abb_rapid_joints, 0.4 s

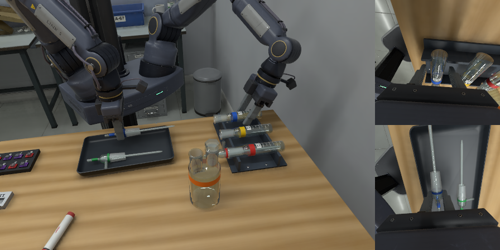R joints 8 21 11 123 -36 43 -27, 366 -215 48, 0 0 -100, 84 -54 0, 23. L joints -5 57 -5 63 7 75 57, 561 113 42, -25 -36 -90, 83 -56 0, 56. Torso joints 457. Camera 968 -453 498, -63 52 -58, 66 75 -5
T_ROB_R: MoveAbsJ [7.9,20.8,11.1,123.2,-36.2,42.9,-26.7], vmax, fine, tool0;
T_ROB_R: g_MoveTo 23.1;
T_ROB_L: MoveAbsJ [-4.6,56.9,-5.3,62.8,6.7,74.7,57.0], vmax, fine, tool0;
T_ROB_L: g_MoveTo 55.6;
Set_torso [457.1];

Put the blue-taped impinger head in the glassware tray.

T_ROB_R: MoveAbsJ [14.5,17.2,9.4,124.4,-35.4,42.1,-36.5], vmax, fine, tool0;
T_ROB_R: g_MoveTo 0.2;
